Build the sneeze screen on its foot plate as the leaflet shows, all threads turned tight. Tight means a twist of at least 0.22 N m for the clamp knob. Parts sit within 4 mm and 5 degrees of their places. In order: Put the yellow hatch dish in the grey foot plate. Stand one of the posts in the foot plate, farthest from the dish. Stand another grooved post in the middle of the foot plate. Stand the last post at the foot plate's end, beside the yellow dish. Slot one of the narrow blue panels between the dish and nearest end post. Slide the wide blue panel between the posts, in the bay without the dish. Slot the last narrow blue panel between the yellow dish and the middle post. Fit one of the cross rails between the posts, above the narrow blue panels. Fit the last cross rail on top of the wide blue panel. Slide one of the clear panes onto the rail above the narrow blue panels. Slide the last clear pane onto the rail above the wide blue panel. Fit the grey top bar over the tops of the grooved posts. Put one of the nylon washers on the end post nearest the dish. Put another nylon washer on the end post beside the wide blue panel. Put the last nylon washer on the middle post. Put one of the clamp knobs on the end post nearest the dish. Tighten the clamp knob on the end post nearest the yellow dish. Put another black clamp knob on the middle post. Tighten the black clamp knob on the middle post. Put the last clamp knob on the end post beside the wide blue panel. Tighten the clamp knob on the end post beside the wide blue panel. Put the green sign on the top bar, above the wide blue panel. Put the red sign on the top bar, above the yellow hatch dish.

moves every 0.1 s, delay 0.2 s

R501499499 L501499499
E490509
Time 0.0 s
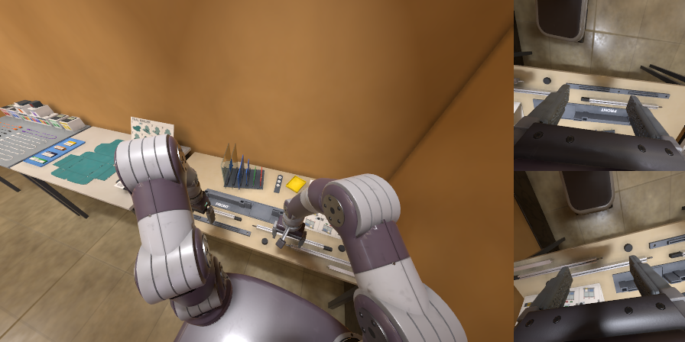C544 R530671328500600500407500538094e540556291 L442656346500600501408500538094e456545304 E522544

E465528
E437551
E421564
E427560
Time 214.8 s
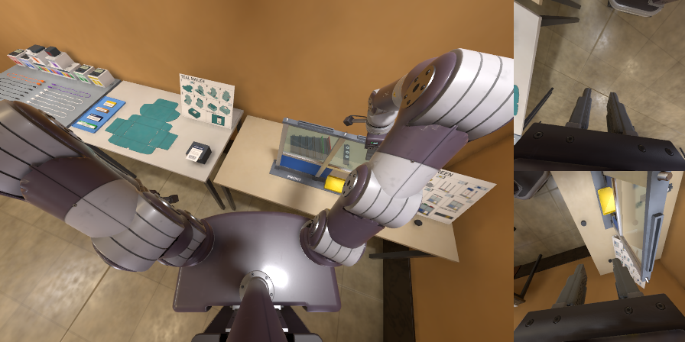C561 R605629341536593491542492590044e560534299 L401661296477597505500505400028e430539283 E500562

B534477501
B541472502
B546468502
B550466502
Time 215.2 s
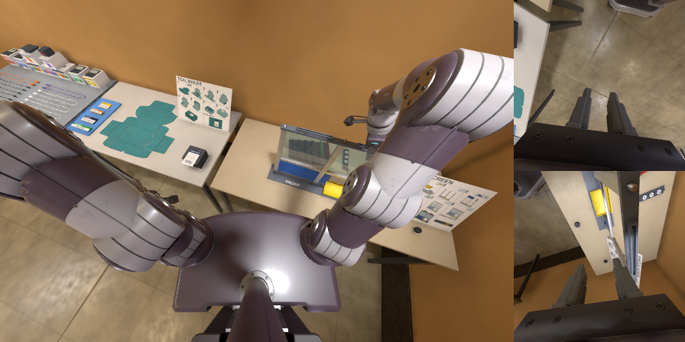C561 R606629340536593491542492590044e562533297 L402661295478597505500505400028e433539281 E500562

B554464502
B554464502
B553464502
B551466502
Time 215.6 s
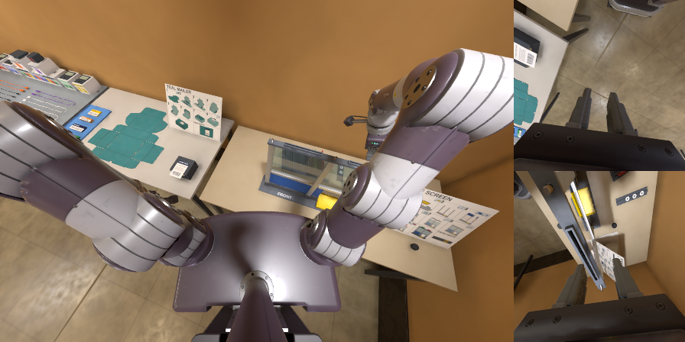C562 R605629340536593491542492590044e560533296 L402661294477597504500504400028e431539280 E500562

B547468502
B540472501
B533477501
B526483501
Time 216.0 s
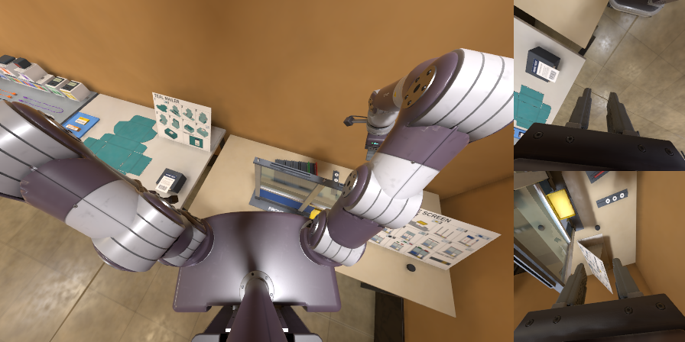C562 R605630339536593491542493590044e560533295 L401661294477597504500504400028e430539279 E500562

B517489501
B508495500
hold
hold
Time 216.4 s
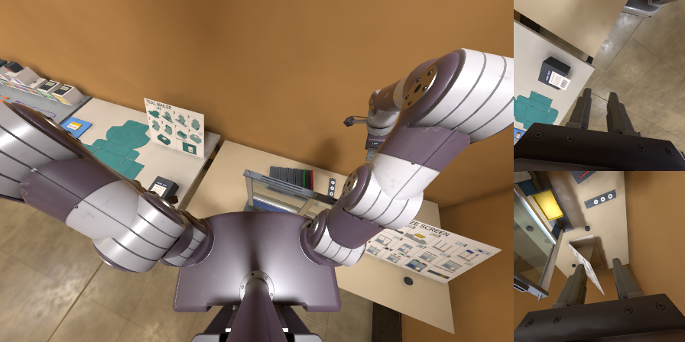C562 R604630339536593491542493590044e559533294 L401661293477597504500504400028e430539278 E500562

hold
hold
hold
R502513500503504501500
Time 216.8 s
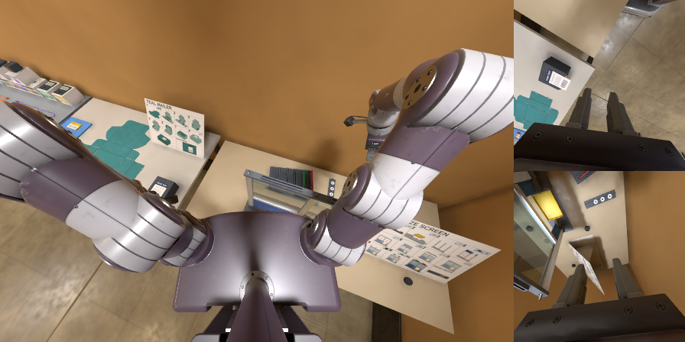C562 R605629340536593491542492590044e561533296 L402661294478597504500505400028e431539281 E500562

R503527498506508502500
R503539496508511503500
R504546496510513503500
R505550497511515504500
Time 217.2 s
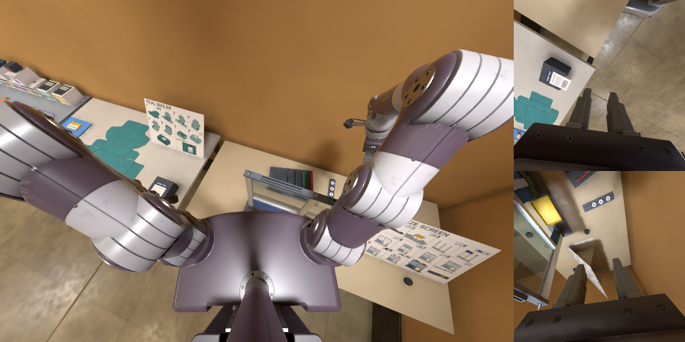C562 R605635339534594493548489587044e562535298 L402661294477597504500504400028e431539280 E500562

R505549498511515505500
R505548498511515506500
R505545499511514506500
R505543499511514507500
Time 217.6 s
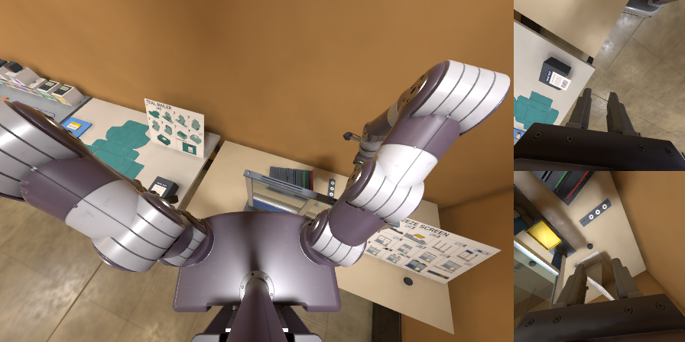C562 R608657339528596500566481573044e571543306 L402661294478597504500504400028e431539280 E500562

R505542499511514508500
R506541499511514508500
R505539500511514508500
R504538501510515507500
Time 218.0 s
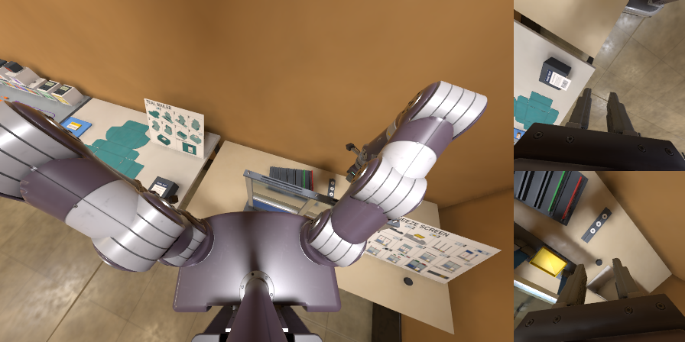C562 R610676338518598510582479553044e583556312 L402661294478597504500504400028e431539280 E500562

R504540501510515507500
R504539502510515506500
R503539502509516505500
R503539502509517505500
